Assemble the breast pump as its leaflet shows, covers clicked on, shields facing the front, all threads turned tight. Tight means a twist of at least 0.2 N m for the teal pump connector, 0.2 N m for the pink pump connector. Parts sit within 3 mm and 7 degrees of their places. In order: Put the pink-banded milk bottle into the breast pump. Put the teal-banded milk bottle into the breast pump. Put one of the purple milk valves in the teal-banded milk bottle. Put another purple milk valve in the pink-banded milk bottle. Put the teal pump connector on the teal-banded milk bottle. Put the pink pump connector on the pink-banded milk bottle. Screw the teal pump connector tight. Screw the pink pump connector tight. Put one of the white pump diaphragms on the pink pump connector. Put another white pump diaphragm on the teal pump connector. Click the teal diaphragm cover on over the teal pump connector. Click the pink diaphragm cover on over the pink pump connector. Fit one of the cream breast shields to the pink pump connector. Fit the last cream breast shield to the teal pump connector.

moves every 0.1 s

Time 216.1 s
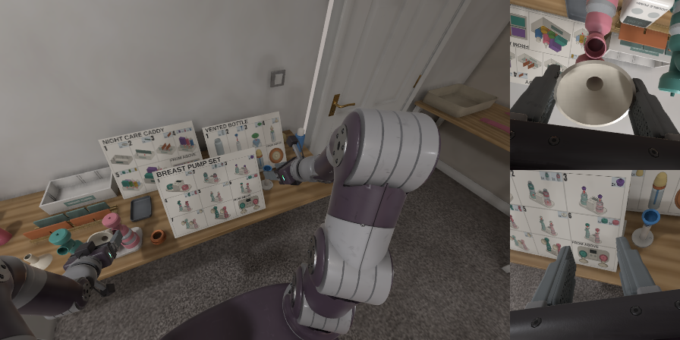C545 R514627374448564557574500568047e536537296 L379652324465550580409502459074e417558263

Re499503496 L500499499500500500500e499500500
L500499499e499499501
Le500500501
hold
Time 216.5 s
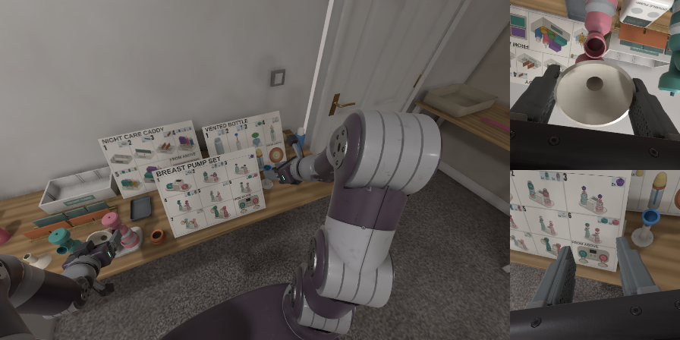C545 R514626374448564557574500567047e536537296 L379651324465550580409502459074e417557263

L501501500
L501504500
L501507500
L501510501
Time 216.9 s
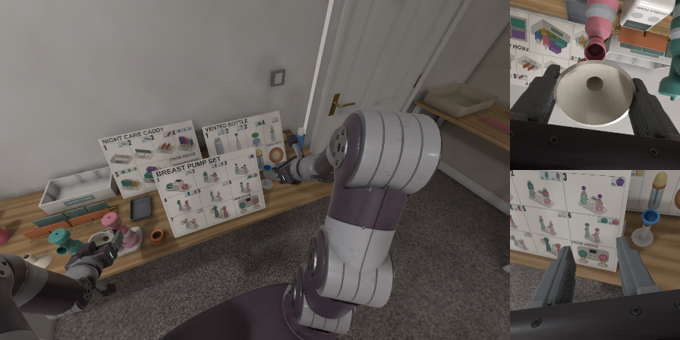C545 R513626374448564557574500567047e536537295 L379653325465550580409502459074e416559264

L501511501
L501510502
L499506502501499500500
L499503502
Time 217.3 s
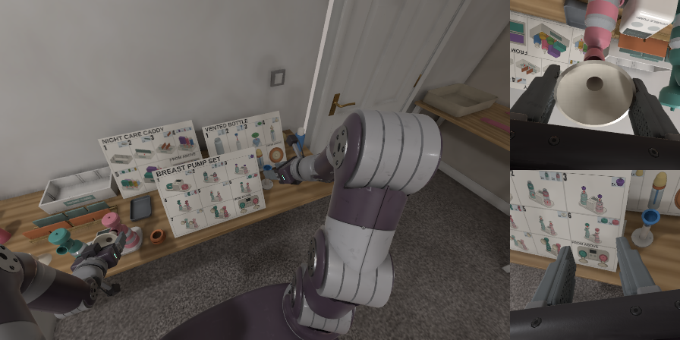C545 R513626373448564557574500567047e536537295 L379658326465549580409503458074e414563267

hold
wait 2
L500500500
L499501502
L499502503
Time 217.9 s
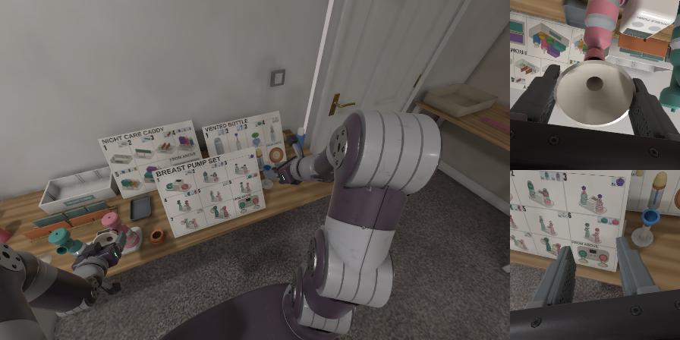C545 R513626374448564557574500567047e536537296 L379658327465549580409503458074e414563268

L499502503
L499502503
L499502503
L499503503
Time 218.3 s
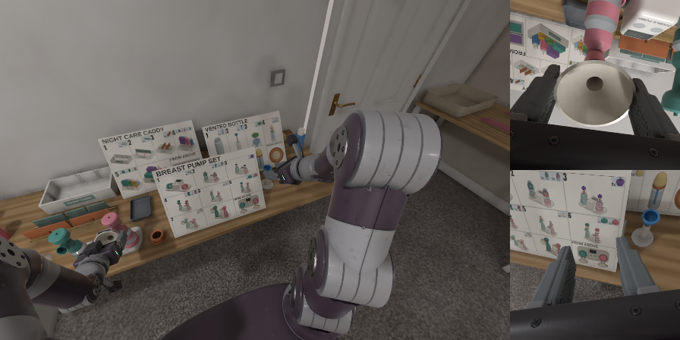C545 R513626373448564557574500567047e536537295 L378659328465549580409503458074e413565269

L498503503500501500500
L498502503
L497502502500502500500
L498502502500502500500
